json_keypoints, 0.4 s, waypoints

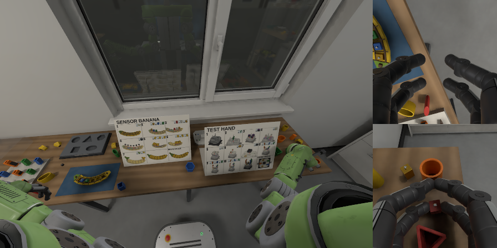R 385 -792 36, 2 -76 -65, -100 -2 0, 0, tips 18 -7 146, 18 6 146, -18 14 147, -18 -14 147. L 292 600 142, -1 0 -100, -93 38 0, 24, tips 18 20 147, 18 -20 147, -18 -20 146, -18 20 147. Base. Camera 112 -8 746, 68 -7 -73, -10 -100 0
{"right": {"points": [382.6, -700.3, 113.1, 394.8, -791.7, 35.6, 374.8, -792.1, 35.6], "thumb": [18.4, -7.0, 146.1], "index": [18.4, 6.0, 146.1], "middle": [-18.4, 14.4, 146.9], "ring": [-18.4, -14.1, 147.3]}, "left": {"points": [292.5, 599.8, 262.5, 271.3, 608.0, 142.6, 312.4, 591.3, 142.4], "thumb": [18.5, 20.0, 147.1], "index": [18.4, -20.3, 146.8], "middle": [-18.4, -19.6, 146.3], "ring": [-18.4, 20.0, 146.7]}, "base": [0.0, 0.0, 0.000]}

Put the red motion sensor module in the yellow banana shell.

{"right": {"points": [381.8, -697.4, 155.2, 394.1, -788.7, 77.7, 374.0, -789.2, 77.6], "thumb": [18.4, -4.9, 145.1], "index": [18.4, 2.5, 144.5], "middle": [-18.4, 8.1, 145.0], "ring": [-18.4, -6.8, 145.1]}, "left": {"points": [292.5, 599.6, 262.6, 271.2, 607.8, 142.7, 312.6, 591.0, 142.5], "thumb": [18.5, 19.9, 147.1], "index": [18.4, -20.2, 146.8], "middle": [-18.4, -19.8, 146.2], "ring": [-18.4, 20.2, 146.7]}, "base": [0.1, -0.1, 0.000]}
